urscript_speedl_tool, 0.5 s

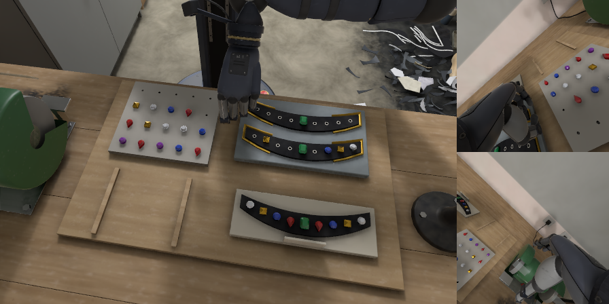R -326 242 410, 0 100 0, 0 0 -100, 96, tips 15 -12 123, 21 106 124, 4 106 125, -13 107 122, -28 104 102. L 1 521 392, -1 100 -5, 16 5 99, 9, tips 18 -30 106, 18 -65 108, 6 -44 74, -10 -40 66, -21 -39 60. Camera 585, 0 87 50, 100 0 0

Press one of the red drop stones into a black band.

speedl(in_tool([0.000, 0.000, 0.000, 0.00, 0.00, 0.00]), a=5) # right
rq_move(0) # right
set_thumb([0.000, 0.000, 0.000]) # right
set_index([0.000, 0.000, 0.000]) # right
set_middle([0.000, 0.000, 0.000]) # right
set_ring([0.000, 0.000, 0.000]) # right
set_little([0.000, 0.000, 0.000]) # right
speedl(in_tool([0.168, 0.018, 0.020, 0.02, -0.01, 0.00]), a=5) # left
rq_move(232) # left
set_thumb([0.000, 0.000, 0.000]) # left
set_index([0.000, 0.000, 0.000]) # left
set_middle([0.000, 0.000, 0.000]) # left
set_ring([0.000, 0.000, 0.000]) # left
set_little([0.000, 0.000, 0.000]) # left
